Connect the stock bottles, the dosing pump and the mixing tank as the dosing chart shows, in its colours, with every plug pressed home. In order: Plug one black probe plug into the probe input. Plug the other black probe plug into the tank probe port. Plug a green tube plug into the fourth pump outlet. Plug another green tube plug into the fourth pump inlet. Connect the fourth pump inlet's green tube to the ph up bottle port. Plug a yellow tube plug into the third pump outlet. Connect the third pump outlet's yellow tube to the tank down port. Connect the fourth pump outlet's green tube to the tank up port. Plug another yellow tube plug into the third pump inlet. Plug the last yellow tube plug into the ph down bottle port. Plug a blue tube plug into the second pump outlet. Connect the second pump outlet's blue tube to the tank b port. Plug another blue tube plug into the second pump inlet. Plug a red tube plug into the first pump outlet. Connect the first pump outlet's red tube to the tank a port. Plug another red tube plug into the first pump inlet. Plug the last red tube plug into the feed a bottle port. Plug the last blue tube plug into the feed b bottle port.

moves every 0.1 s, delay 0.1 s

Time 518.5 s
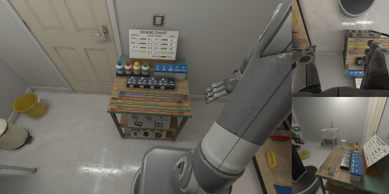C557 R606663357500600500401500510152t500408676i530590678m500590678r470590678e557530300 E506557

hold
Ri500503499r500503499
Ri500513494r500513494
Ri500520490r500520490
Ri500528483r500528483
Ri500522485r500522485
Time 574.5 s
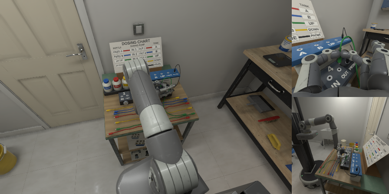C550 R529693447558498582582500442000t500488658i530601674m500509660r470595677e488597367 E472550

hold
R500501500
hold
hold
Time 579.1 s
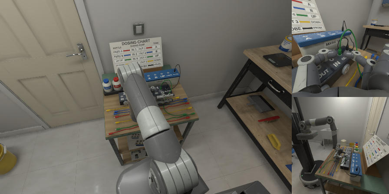C550 R522700436557502582582500443015t500479658i530624657m500518660r470622659e482601366 E472550

R491491477497501503500r500502498e497480494
R498485474492501506500e509462493
R503479469487500509500
R507478466483500511500
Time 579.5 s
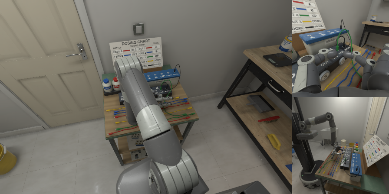C550 R519694422557516581582500443015t500480658i530624657m500518660r470625657e484584361 E472550

R509482465481501513500
R510486464480501514500
R512490464479499514500e551441469
R514494464478497514500
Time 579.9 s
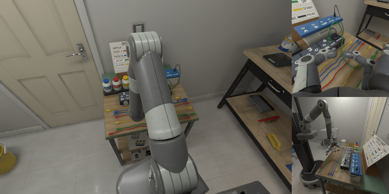C550 R522688408551545573582500442015t500480658i530624657m500518660r470625657e497562353 E472550

R515496467478495514500
R516497476479491512500
R517498484480487511500
R518499489480485510500
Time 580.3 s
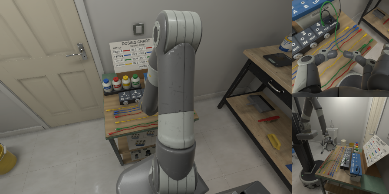C550 R528687396534574559587499451015t500480658i530624657m500518660r470625657e517542337 E472550

R521498495481482508500
R523498502482478506500
R526499505483475505500
R529499508483471503500
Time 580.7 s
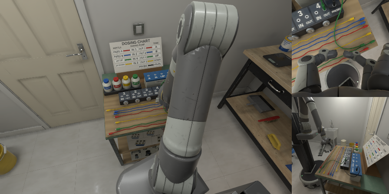C550 R538687394508591541599498484015t500480658i530625657m500518660r470625657e531534325 E472550

R533499509483468501500
R535499510483466498500
R536499510483465495500
R536499510483465493500
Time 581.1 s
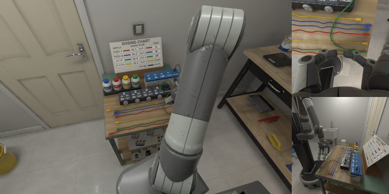C550 R550687397496598520596498529015t500480658i530625657m500518660r470625657e535537328 E472550

R535500509484465491500
R535500508487465489500
R534500506490464489500
R534500502493464490500
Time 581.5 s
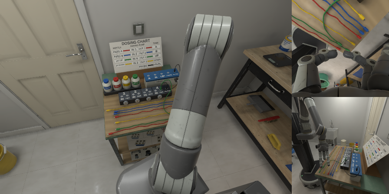C550 R568687400507600497561498579015t500480658i530625657m500518660r470625657e537546339 E472550

R534501498497465493500
R530501495499465496500
R526503493500465498500
R518511493501468499500
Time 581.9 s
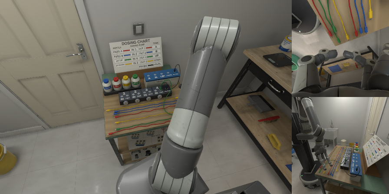C550 R581688398515599500510498599015t500480658i530625657m500518660r470625657e544546337 E472550

R511521492501472500500
R505530493500480500500
R502536496500489500500
R500536498501495499500
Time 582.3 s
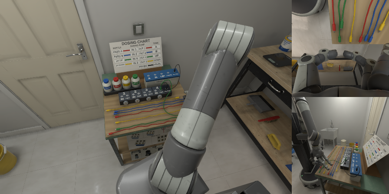C550 R584698396514599505480498598015t500480658i530625657m500518660r470625657e550549337 E472550

R500531499
R500519500
R500509500500500500500
hold
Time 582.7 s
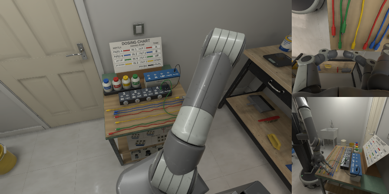C550 R584710395514599506477498597015t500480658i530625657m500518660r470625657e553557344 E472550

hold
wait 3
R499501500
R497503499500499500500
R495509498500498500500
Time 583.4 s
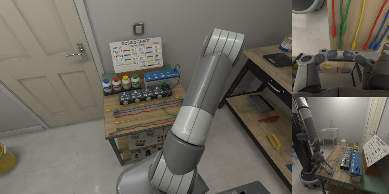C550 R584710395514599506477498597015t500480658i530625657m500518660r470625657e553557344 E472550

R494514498
R494517498500498500500
R494517498
R497514499
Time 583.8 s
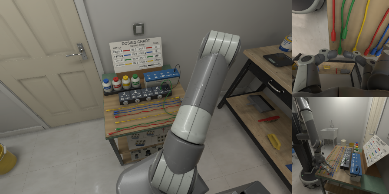C550 R582716394514599506474498596015t500480658i530625657m500518660r470625657e552561348 E472550

R499510500t500504500m500496500
R500506500t500505500
Rm500496500
Rt500504500m500496500
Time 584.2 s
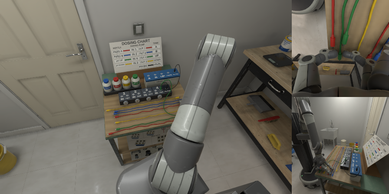C550 R581720394514599506474498596010t500482658i530625657m500515660r470625657e552563350 E472550

R500500500t500503500m500496500
Rt500503500m500496500
Rt500504500m500496500
Rt500503498i500499501m500495497r500499501
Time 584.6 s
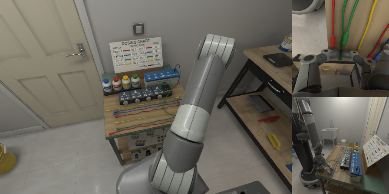C550 R581720394514599506474497596003t500485658i530625657m500512660r470625657e552563350 E472550

R500501500t500509494i500495504m500485491r500493506
Rt500514490i500493506m500477484
Rt500516489i500493506m500475483r500493506
Rt500515491i500492506m500477485r500492506
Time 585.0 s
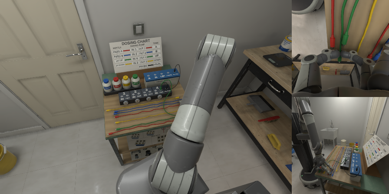C550 R581720394514599507474497596000t500487657i530623658m500509659r470621660e552563350 E472550

Ri500492506r500492506
Ri500492506r500492506
Rt500515490i500492506m500476484r500492506
Rr500492506
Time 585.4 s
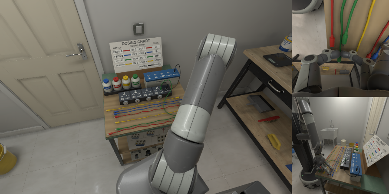C550 R581720395514599508473496596000t500488658i530620661m500509659r470617663e553563350 E472550

hold
Rt500516490i500492506r500492505
hold
R500502498i500492506r500492505
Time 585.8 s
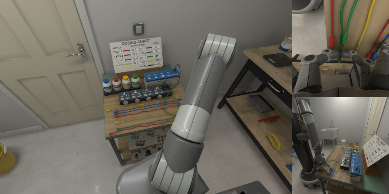C550 R581720395514599509473495596000t500487658i530618663m500509660r470614665e553563349 E472550

R501500498r500492505
R501495498
R503490499i500492505r500492505
R509488502i500492505m500475483r500492505
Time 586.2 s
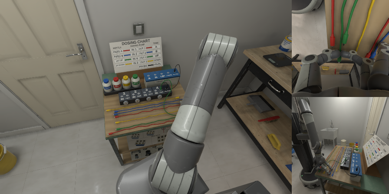C550 R581718394514599508473496596000t500488658i530612667m500509660r470607670e552561348 E472550

R515488505499500500500i500492505r500492505
R518492505t500516489i500492505r500492504
R518496505i500492505r500495502
R513499503
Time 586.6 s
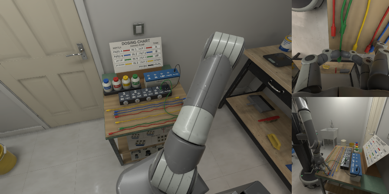C550 R588714396514599507474497596000t500488658i530603673m500509660r470598675e557561345 E472550

R507500503i500497501r500497501
hold
hold
Ri500497501
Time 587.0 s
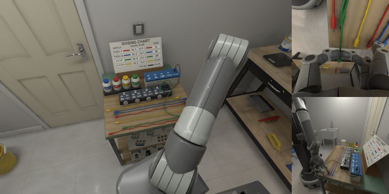C550 R590714397514599507474497596000t500488658i530598675m500509660r470595676e558561345 E472550

hold
hold
hold
hold
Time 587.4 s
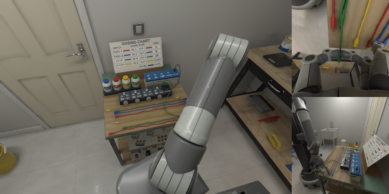C550 R590714397514599507474497596000t500488658i530596676m500509660r470594676e558561345 E472550

R499497501500502500500
R498491502500504500500
R493480505500511499500e489488496
R487469508500519500500e479483496
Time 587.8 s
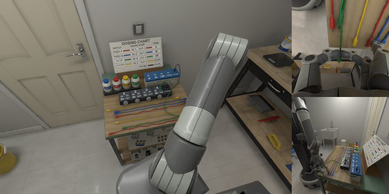C550 R590712397514599506476497597000t500488658i530595676m500509660r470594676e557560345 E472550

R482461512499527500500e470481498
R478459515499533500500
R477464517499536500500
R476473517499537500500
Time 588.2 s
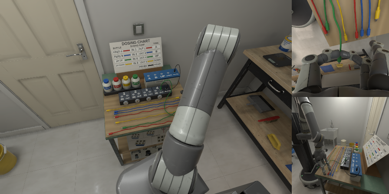C550 R581694403516599499522497597000t500488658i530595676m500509660r470594676e542552344 E472550

R476485518499537500500
R476495517499537501500
R476500517501536502500
R477500516503536502500
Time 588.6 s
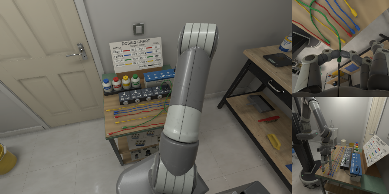C550 R571688410512599491572498569000t500488658i530595676m500509660r470594676e533555350 E472550

R477499515508536505500
R477500514515536506500
R478500513520535505500
R476500512524534504500
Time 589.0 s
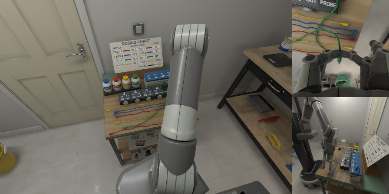C550 R562689417503600499596498527000t500488658i530595676m500509660r470594676e530554349 E472550

R476500511525533500500
R478500511524532497500
R480500510522527495500
R483501508518521493500
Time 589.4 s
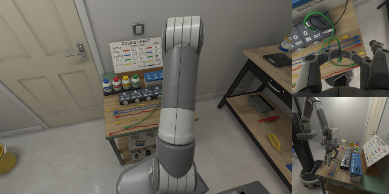C550 R550689424512593534595499470000t500488658i530595676m500509661r470594676e517547343 E472550

R485501507515516493500
R483501509516514492500
R480501511519511489500
R476502512521508485500
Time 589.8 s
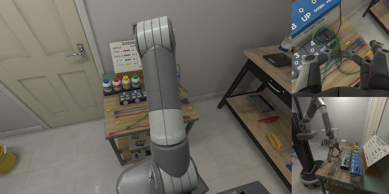C550 R543689428531580550585500447000t500488658i530595676m500509661r470594676e496552344 E472550

R474502514523504484500
R474503514523501483500e440545505
R476503514523500483500
R474503514523500483500
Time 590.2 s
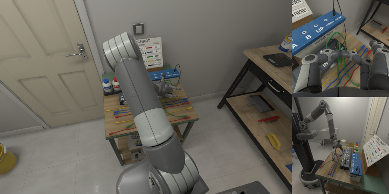C550 R533689435549551570582500442000t500488658i530595676m500509661r470594676e471570347 E472550

R475503514523500483500
R477503514522500484500
R479504512519499486500
R483505510515499488500
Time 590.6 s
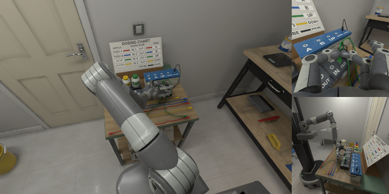C550 R524689441557519580581501442000t500488658i530595676m500509661r470594676e456591346 E472550

R490507506510500492500
R495510503505500496500
R498510501502500498500
R500508500
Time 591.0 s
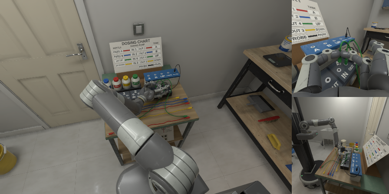C550 R519692444558500582582500442000t500488658i530595676m500509661r470594676e449608345 E472550

hold
R500502500
hold
hold
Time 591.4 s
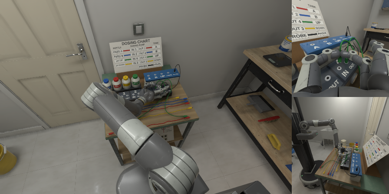C550 R519694444558499582582500442000t500488658i530595676m500509661r470594676e449611345 E472550

hold
hold
hold
hold
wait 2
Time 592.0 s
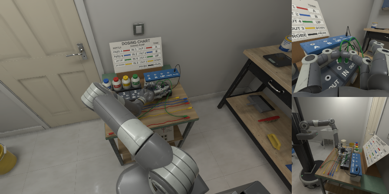C550 R519694444558499582582500442000t500488658i530595676m500509661r470594676e449611345 E472550

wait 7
R500502499
R501504499
R501506500501500500500
R501507500
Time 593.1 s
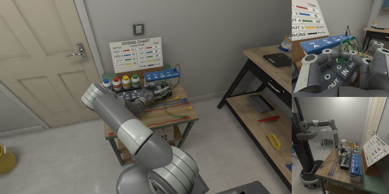C550 R519695444558499582582500442000t500488658i530595676m500509661r470594676e449612345 E472550

R500508500
R500507500
R500506500
R500505500
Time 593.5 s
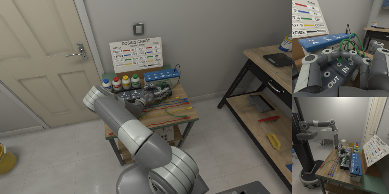C550 R519698444558498582582500442000t500488658i530595676m500509661r470594676e449615345 E472550

R500505500
R500503499
R498502497499500500500
R497502496498500501500
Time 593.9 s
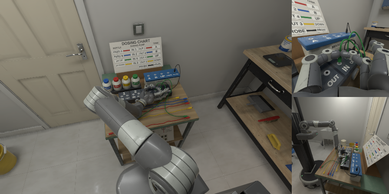C550 R519700444558498582582500442000t500488658i530595676m500509661r470594676e449617346 E472550

R496503494497500502500
R496504495
R496506496
R497508497
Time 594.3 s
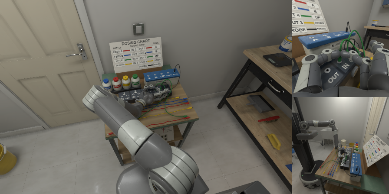C550 R518700443558500582582500442000t500488659i530595676m500509661r470594676e449615345 E472550

R497509497
R497508496
R497507496
R496507496t500517488i500499500m500474481
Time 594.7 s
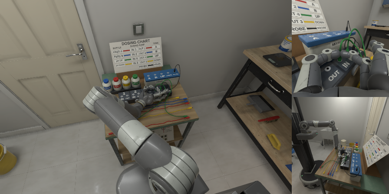C550 R518701443558500582582500442000t500488659i530595676m500509661r470594676e449617345 E472550

hold
R497505497
R498503497
R498502498
hold
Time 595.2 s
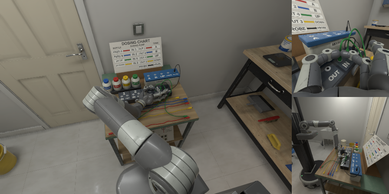C550 R518701443558500582582500442000t500488659i530594676m500509662r470594676e449616345 E472550

R498502498
hold
Rt500517488i500501500r500501500
Rt500512491i500508496m500481486r500508496
R498501497t500500497i500517491m500497494r500520489
Rt500492500i500523487m500508498r500522487
Rt500491500i500518489m500510498r500519487
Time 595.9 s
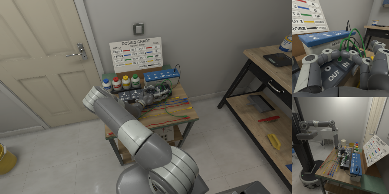C550 R518701443558500582582500442000t500488659i530601673m500509661r470602673e449616345 E472550

R498500498t500491500i500514489m500510500r500513490
R498499497t500495499i500508493m500505501r500508493
R495498491t500499499m500501501
R490496486
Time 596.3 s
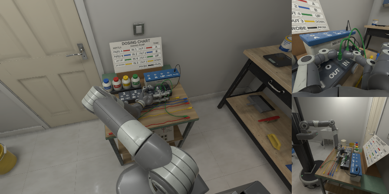C550 R517701441558501582582500442016t500479658i530622659m500519660r470624658e448615344 E472550

R487495482499500501500m500499500r500503497
R486495480497501502500
R485495479493503505500e499465493
R483496477488504509500e505450494
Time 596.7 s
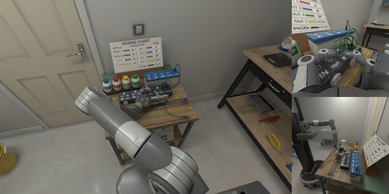C550 R512700434558504581582500442015t500479658i530624657m500518660r470622660e444610339 E472550

R481497474484506512500e509441491
R479497471481507514500e517437492
R477497470480507517500e528434495
R478497469480507518500e537437498
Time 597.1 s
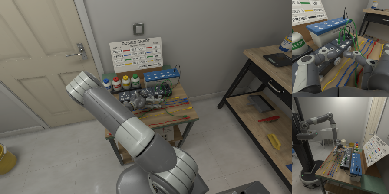C550 R502699420561536571576500435015t500479658i530624657m500518660r470622659e452579335 E472550

R477497468479507519500
R475497466478508521500
R474497466478508522500
R475498466478508523500
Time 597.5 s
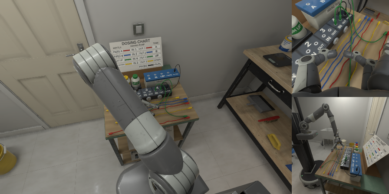C550 R492698407553567552569500428015t500479658i530624657m500518660r470622659e465561334 E472550

R476498467480508523500
R478498470482507522500
R480499471483506521500
R481499473484506521500
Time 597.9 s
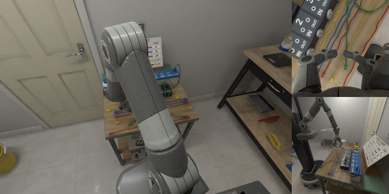C550 R480698390528594521560500420015t500479658i530624657m500518660r470622659e492546337 E472550

R482499474485506520500
R483501475486506520500
R484504476487506519500
R487509482490505516500
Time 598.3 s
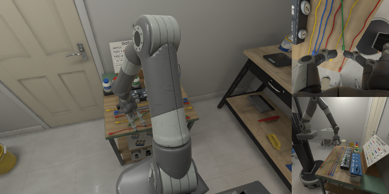C550 R471698378500600500553500415015t500479658i530624657m500518660r470622659e511546342 E472550

R492517489494503511500e531519522
R496523494496501506500e522523524
R499523498e512522520
R500517500e507516514
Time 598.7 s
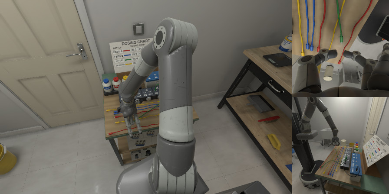C550 R467705373488599493550500413015t500479658i530624657m500518660r470622659e519552349 E472550

R499509500e505509508
R500503500e503504503
hold
hold
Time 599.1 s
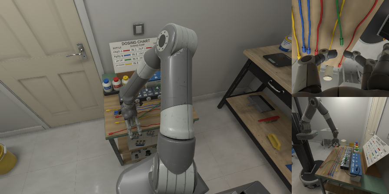C550 R467710373487599492550500413015t500479658i530624657m500518660r470622659e521557353 E472550

R500500500
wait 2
R503501501500499500500
R506503503500498500500e511506504
R511509505500496500500e517512508
